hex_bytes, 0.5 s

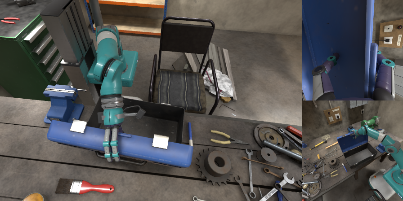R -81 451 150, 12 60 -79, -11 -78 -61, 60, tips 0 -38 123, 10 37 123, -10 37 123. Camera 728, 2 81 59, 100 -3 0

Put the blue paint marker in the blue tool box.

90A97043C81480182D6F2800800800800800800800800800
